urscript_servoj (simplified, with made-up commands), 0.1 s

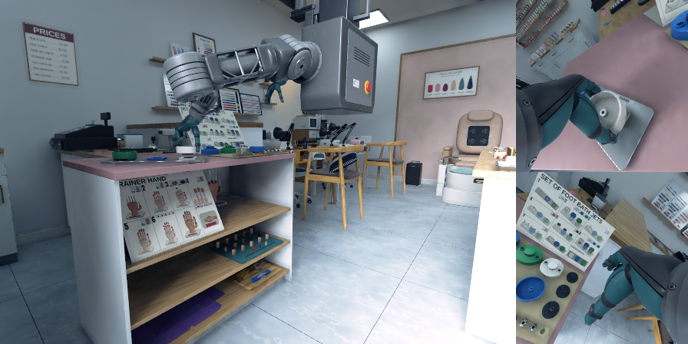R joints 64 60 -33 110 64 -97 34, 542 -334 1101, 0 0 -100, 100 0 0, 96, tips 15 -12 123, 21 106 124, 4 106 125, -13 107 122. L joints 38 70 -49 126 37 -78 69, 487 315 853, -1 2 -100, -96 -28 0, 83, tips 15 0 125, 24 -98 125, 6 -98 125, -10 -43 56. Torso joints 269. Base. Camera -437 950 916, 65 -75 -15, -76 -65 0
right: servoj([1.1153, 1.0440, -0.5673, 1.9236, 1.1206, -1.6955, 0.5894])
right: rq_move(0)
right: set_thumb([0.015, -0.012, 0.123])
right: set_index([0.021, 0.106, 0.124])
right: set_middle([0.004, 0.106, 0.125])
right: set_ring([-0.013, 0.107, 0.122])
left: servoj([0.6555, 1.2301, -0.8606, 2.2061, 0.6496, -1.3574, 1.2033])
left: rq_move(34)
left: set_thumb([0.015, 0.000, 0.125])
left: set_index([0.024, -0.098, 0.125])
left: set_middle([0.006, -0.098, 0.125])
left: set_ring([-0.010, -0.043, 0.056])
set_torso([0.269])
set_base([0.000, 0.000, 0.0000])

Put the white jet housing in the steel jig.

left: servoj([0.6393, 1.2248, -0.8703, 2.1997, 0.6260, -1.3427, 1.2123])
left: rq_move(74)
left: set_thumb([0.017, -0.024, 0.124])
left: set_index([0.023, -0.086, 0.127])
left: set_middle([0.006, -0.087, 0.125])
